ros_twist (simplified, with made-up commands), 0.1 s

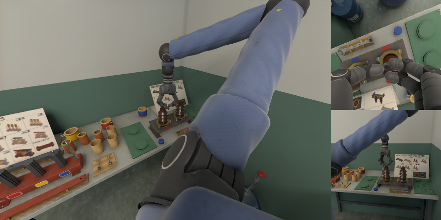R 329 -726 240, 1 0 -100, 87 50 0, 5, tips 0 -16 159, 15 14 161, -15 9 160. Base. Head -68 32. Camera 84 -91 641, 32 -78 -53, -93 -38 0

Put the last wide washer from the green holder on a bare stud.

twist: {linear: {x: 0.127, y: 0.102, z: -0.202}, angular: {x: -0.03, y: 0.02, z: -0.55}}
gripper: {position: 0.000}
thumb: {thumb_x: 0.000, thumb_y: -0.012, thumb_z: 0.007}
index: {index_x: 0.000, index_y: 0.000, index_z: 0.000}
middle: {middle_x: 0.000, middle_y: 0.000, middle_z: 0.000}
cmd_vel: {linear: {x: 0.000, y: 0.000}, angular: {z: 0.00}}
head: {pan: 0.00, tilt: 0.00}
